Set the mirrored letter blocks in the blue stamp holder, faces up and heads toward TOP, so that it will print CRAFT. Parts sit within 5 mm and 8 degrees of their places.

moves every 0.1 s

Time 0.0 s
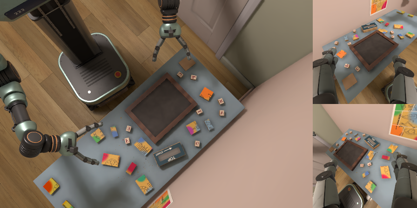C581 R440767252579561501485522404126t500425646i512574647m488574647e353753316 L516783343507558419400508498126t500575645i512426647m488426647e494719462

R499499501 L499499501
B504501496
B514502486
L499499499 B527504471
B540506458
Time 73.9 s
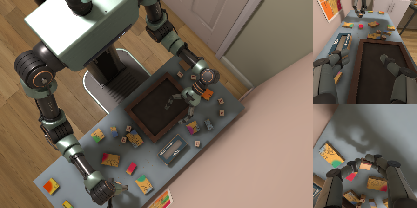C581 R454823204511599494401511496014t500484644i512509643m488520647e398780267 L519812286438550440430500572074t500546646i512455647m488455646e503790380

R511496511489485493500
R511497511489486493500
R511497511489486493500
R511498511489486493500
R511498511489486494500
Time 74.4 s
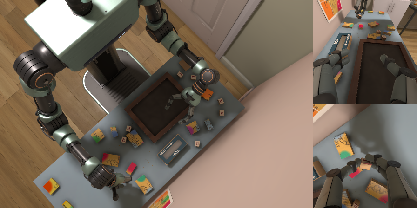C581 R460822209526594479407518467014t500484644i512509643m488520647e391784276 L519812286438550440430500572074t500546646i512455647m488455646e503790380

R511499511489486494500
R511499511489486494500
R510499511489486493500
R510499511489485493500
R510500510489485493500
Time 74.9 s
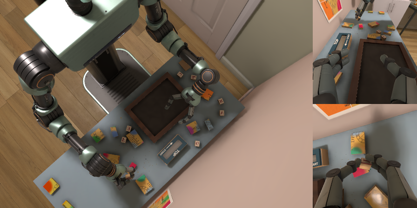C581 R467822214544585469422518440014t500484644i512509643m488520647e385786285 L520812286438550440430500572074t500546646i512455647m488455646e503790380

R511500510489486493500
R511500511489486494500
R511500511488486494500
R511501510489486493500t500508497m500484494
R510502510489486493500
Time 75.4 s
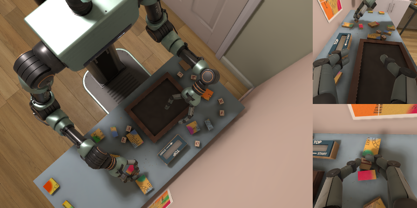C581 R473822219561572467442511419014t500483644i512509643m488520647e380787293 L520812286438550440430500572074t500546646i512455647m488455646e503790380

R510502510489486493500
R511502510489486494500
R511502510488485494500
R511503510488485493500
R511503509489485493500
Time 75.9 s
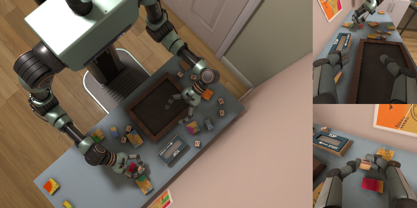C581 R480824224577557471467498406014t500483645i512509643m488520647e379788297 L520812286438550440430500572074t500546646i512455647m488455646e503790380

R510503509489486494500
R510504509488486494500
R510505509489486493500
R511505509489485493500
R509505507488485494500
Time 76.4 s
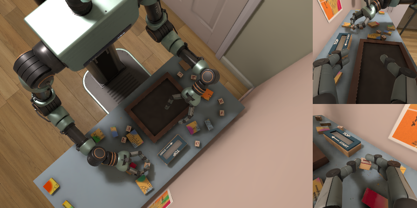C581 R486826228589543483491481402014t500483645i512509643m488520647e381788297 L520812286438550440430500572074t500546646i512455647m488455646e503790380

R507505506488486494500
R504504504491488495500
R502503503493491496500
R500505502496495498500
R500508501
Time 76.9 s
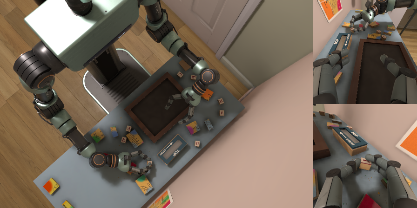C581 R488829230593535492504468405014t500483645i512509643m488520647e384789294 L520812285438550440430500572074t500546646i512455647m488455646e503790380

R500508501
R500506501
hold
hold
hold
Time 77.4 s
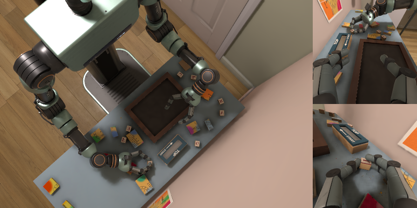C581 R488831230593535492504468405014t500483645i512509643m488520647e385789294 L520812286438550440430500572074t500546646i512455647m488455646e503790380

Rt500504499m500492498 L503501493
Rt500501500m500499500 L507504484
Rt500499500i500502500m500502500 L511507474
Rt500498499i500503500m500503499 L513511468
Rt500496499i500505500m500503499 L515515465
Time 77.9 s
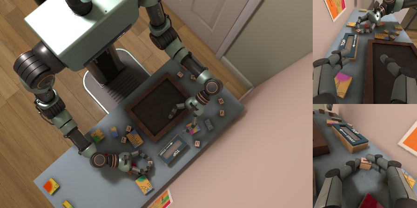C581 R488831230593535492504469405018t500481645i512511643m488523647e385789294 L524817273437550440431499572074t500546646i512455647m488455646e507788370

Rt500492500i500511502m500506500 L515518464
R499498501i500512502m500504500 L514518468
R499497501t500495501i500510502m500502500 L511516474
R500496501500499504500i500507502 L507512482
R501495501500499508500i500504501 L504508490
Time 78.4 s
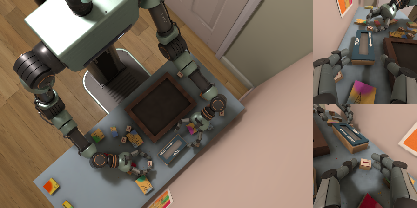C581 R488831230592539493506469405035t500473645i512524646m488526646e385789294 L530825259437550440431499572074t500546646i512455647m488455646e516779354

R502494500500499511500 L502504497
R502493500501499514500 L501501500
R502493499501499515500i500501500
R502493499501500516500
R502494499501500516500
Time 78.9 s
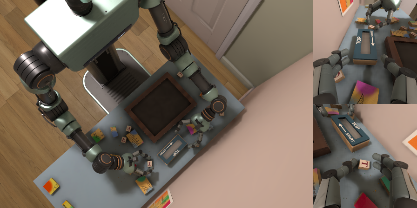C581 R489828229579561495515474405036t500473645i512526646m488526646e389789292 L531826258438550440430500572074t500546646i512455647m488455646e517777353

R503494499501499515500
R502496500501499513500
R501497500501500510500
R500498501500500505500
hold
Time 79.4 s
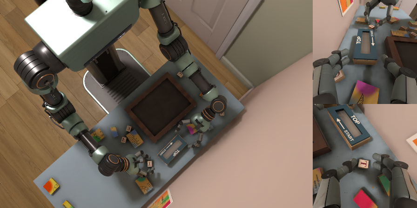C581 R489828229567574497520478404036t500473645i512526646m488526646e396789290 L531826258438550440430500572074t500546646i512455647m488455646e517777353

hold
hold
R500503501500499500500 L496502498
R501506502500498500500t500504500i500496500m500496500 L493506496
R501507502t500505500m500490500 L492508494
R500506501i500496500m500495500 L493508494t500496500i500504500m500504500
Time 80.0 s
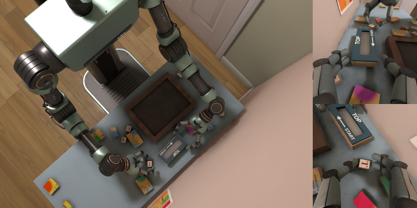C581 R490830229567574498521478405030t500476645i512523646m488523647e397789290 L528829256438550440430500572074t500546646i512455647m488455646e517777351

R499503501t500505500i500496500m500495500 L495507496t500488500i500512500m500512500
Rt500505500i500496500m500496500 L497505499m500512500
Ri500496500 L498502500t500498500i500501500m500502500
Rt500503499i500498500m500497499 Lt500490498i500504499m500506499
Rt500510496i500494498m500491497 Lt500481496i500512498m500513498
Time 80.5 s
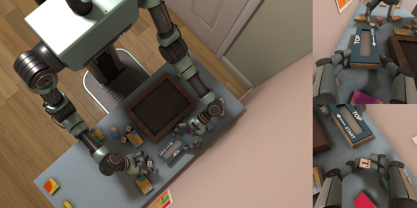C581 R489831229567574498521478405021t500480646i512518646m488519647e397789290 L527831255438550440430500572062t500540646i512462647m488461647e517776350

Rt500516493i500490496m500487495 Lt500476495i500516497m500518497
R500496501t500513495i500492497m500488496
R500491501t500511496m500486495 Lt500474494i500519497m500521497
R500485501t500508497i500499500m500487496 L500501500
R500481500t500507498i500501501m500488496
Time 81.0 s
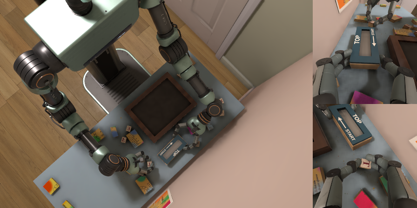C581 R489828229567574498521478405014t500484644i512510643m488521647e397789289 L527831255438550440430500572059t500539645i512464646m488462646e517776349

R500480500t500506498i500502501 L499502501
R499482500t500505499i500502501m500489497
R499489501i500502501m500490497
Rt500505499i500502501
Rt500505498m500491497
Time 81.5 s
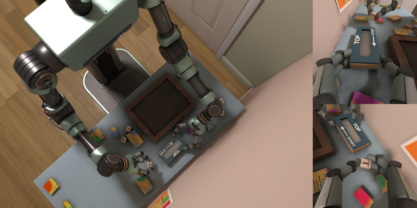C581 R489821229567574498521478405016t500483645i512512645m488520647e396789288 L527831255438550440430500572059t500539645i512463647m488462646e517775349

Rt500504498i500502500
R501498501501499500500t500505498i500501500m500490497
R506494504501495500500t500508497i500499499m500488496
R512490508500490500500i500498499
R521487514499485500500t500509497m500488496
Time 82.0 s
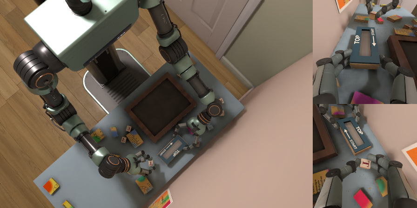C581 R492819231567574504528479407016t500483645i512513644m488520647e399788286 L527831255438550440430500572059t500539645i512463647m488462646e517775349

R529488520500482500500i500498500
R535491524500480501500
R538494527500480501500
R539497527500481500500
R539500527500480500500 L499502501
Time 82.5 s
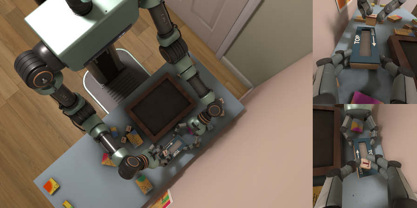C581 R510815243562574526558479422015t500483645i512511644m488520647e422786287 L527831255438550440430500572059t500539645i512463647m488462646e517776349

R534503524500480500500
R527504519500481500500
R519504513500485500500
R512504508500488500500
R505502504
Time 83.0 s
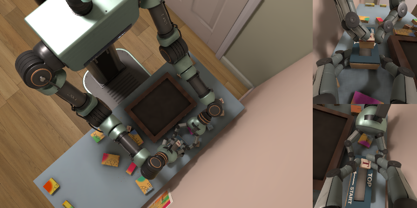C581 R523818253550574544580479444015t500483645i512511644m488520647e438778284 L527831255438550440430500572059t500539645i512464647m488462646e517775349

hold
R499499500500500500500
hold
hold
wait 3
R499500499
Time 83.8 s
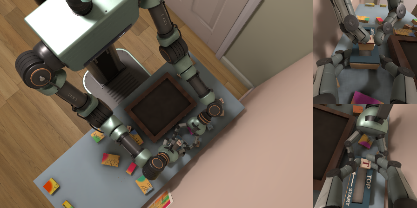C581 R524818253550574544581479445015t500483645i512511644m488520647e438778283 L527831255438550440430500572059t500539645i512464647m488462646e517775349

hold
hold
Rt500508498m500487496
hold
R499501501499500499500
R498505501497500497500
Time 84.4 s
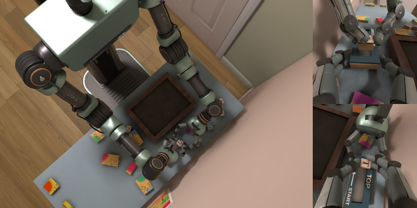C581 R524818253550574544581478445015t500483645i512511644m488520647e438778283 L527831255438550440430500572059t500539645i512464647m488462646e517775349

R498508501497500497500
R499508500
R500507500
R500505500
R500503501
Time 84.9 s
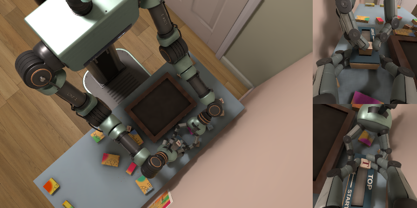C581 R523822253552574542580475446015t500483645i512511644m488520647e437779284 L527831255438550440430500572059t500539645i512464647m488462646e517775349

hold
hold
hold
R500500500500499500500
R500501500500498500500
hold
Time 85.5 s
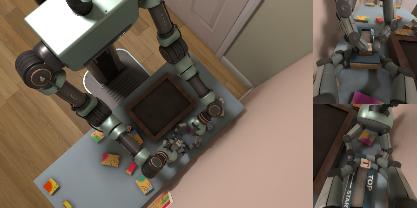C581 R524823253551574543581475447015t500483645i512511644m488520647e437779284 L527831255438550440430500572059t500539645i512464647m488462646e517775349

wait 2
Rt500506497i500501500m500488496
hold
Rt500505498
Rt500507498m500487496
hold
Rt500508497i500499500 L499502502
hold
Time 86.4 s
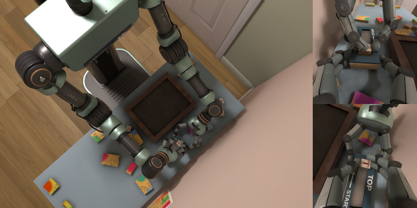C581 R524823253551574543581475447015t500483645i512511644m488520647e437779284 L527831255438550440430500572059t500539645i512463647m488461647e517775349

hold
R499501501
Rt500506498
Rm500488496 Li500519496m500522496
Rt500504499i500501500m500489496
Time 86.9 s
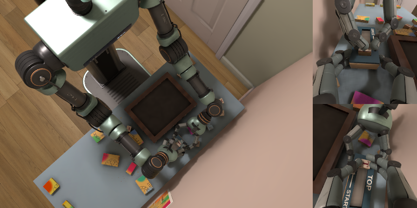C581 R524822253552574543581474447011t500485644i512511644m488517646e437779284 L527831255438550440430500572059t500539645i512463647m488461647e517775349

Rt500503499i500503501m500494499
hold
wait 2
Rt500501500m500495499
R499505501500500501500t500502500i500499500
Rt500503500m500494498
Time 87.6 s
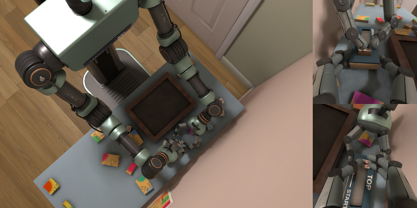C581 R524822253552574544581475447010t500488643i512513645m488516647e437779283 L527831255438550440430500572059t500539645i512463647m488461647e517775349

Ri500498500m500493498
Rt500503499
Rt500502499m500494498
Rt500501500i500501500m500495499
Rt500499500i500502500m500496499
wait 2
Rm500495499
Rt500502500i500499500m500494499
Rt500504499i500498499m500493498
Rt500509497i500494498m500489496
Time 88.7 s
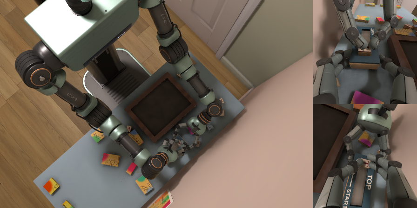C581 R524821253551574544581475447009t500488643i512513645m488516647e437779283 L527831255438550440430500572059t500539645i512463647m488461647e517775349

R499504502t500512495i500491497m500486495
R498504503t500512494i500492497
Rt500512494m500484494
R498504503t500512494i500497499
R498505502t500512494i500498499m500482493 L498502501500500500500
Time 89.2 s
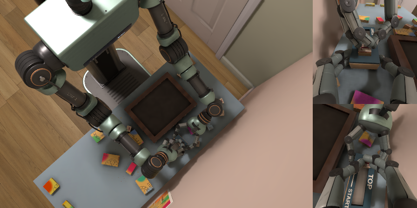C581 R523821253552574543581474447002t500492642i512504642m488518647e437779284 L527831255438550440430500572059t500539645i512463646m488461647e517775349

R498507502i500498499m500481492
R498508502t500513493i500498499m500480492
R498509502i500498499m500479492
R498509502
R499510501
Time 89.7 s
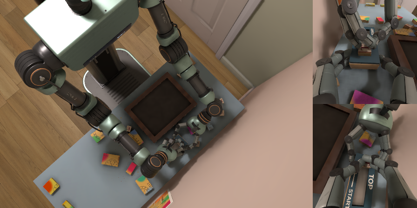C581 R523822253552574543581473447001t500492642i512502641m488519646e437779284 L527831255438550439430500571059t500538645i512463646m488461647e517775349

R499511501
hold
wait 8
R498512501
R498514501 Lt500476495m500523495
R498515501
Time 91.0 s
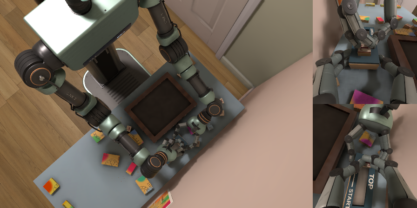C581 R523822253552574543581473447001t500493642i512502641m488520646e437779284 L527831255438550439430500571059t500538645i512462647m488460647e517775349

R498516501
R498517501t500511494i500500501m500479493
Rt500509496i500501501m500480494
Rt500508496i500502501m500480494
Rt500507497m500481494
R499517501t500506498i500503501m500482495
Rt500505499i500503501m500484496
Rt500503499i500504501m500485496
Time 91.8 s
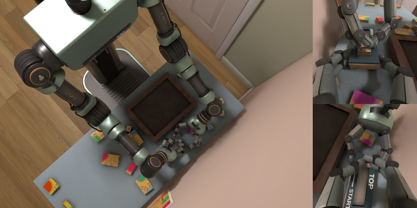C581 R523822253553574543581473448003t500492641i512505642m488520647e437779284 L527831255438550439430500571059t500537645i512462647m488460646e518775349

Rt500502500i500504502m500486497
Rt500500501i500504502m500488498
R498517501t500499502i500504502m500489498
Rt500497502i500505501m500491498
Ri500504501
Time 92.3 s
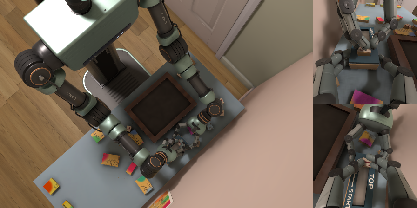C581 R523822253553574543581473448009t500490642i512512645m488521646e437779284 L527831255438550439430500571059t500537645i512462647m488460646e518775349

Rm500491499
hold
hold
hold
Rt500499502i500499500m500487497
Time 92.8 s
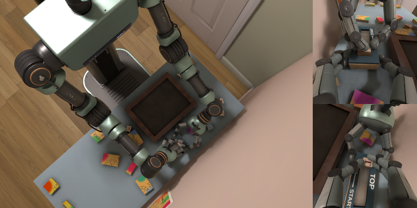C581 R523823253552574543581474447012t500490641i512513645m488525648e437779284 L527831255438550439430500571059t500537645i512462647m488460646e518775349

hold
Rt500503499m500485496
Rt500504499i500498499m500484496
Rt500505499i500498499
R498507502i500497499m500483495
R497507503t500506498
R497507503
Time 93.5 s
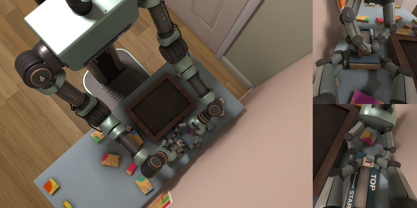C581 R523825253552574543581474447012t500488643i512510644m488525648e436779284 L527831255438550439430500572059t500538645i512462646m488461646e517775349

R496506504t500507497i500498499m500480494
R495506504t500508497i500498499
R495505504t500508497i500497499m500478494
R496505504t500508496m500477493
R496505505t500509496i500497499m500476493
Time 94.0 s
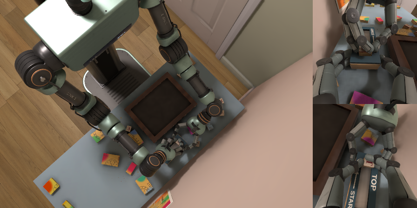C581 R522825254552574543581474447010t500490643i512508643m488527649e435780286 L527831255437549440430500572059t500540645i512464646m488463646e517776349

Rm500475492
Rt500510496m500474492 Lt500473494i500516497m500519496
R497505503i500498499m500472491
Rt500510495i500498499m500471490
Rt500510495i500497499m500470490
Rt500511494m500469489
Rt500512494m500469490
Ri500498499
Rt500513493i500498499
Rm500468489
hold
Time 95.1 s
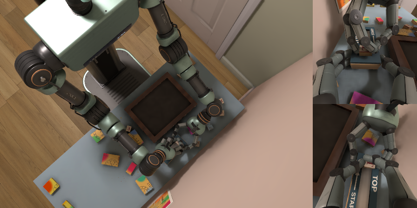C581 R522825255552574543581473447006t500493641i512504642m488528649e435781286 L527831255438549439430500572059t500540645i512465646m488463646e517776349

Rt500511494m500467488
Ri500499500m500468489
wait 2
Rm500467488
hold
Ri500500501m500468489
hold
R498504501t500512494
R499501500
R500499499m500466487
R500497499
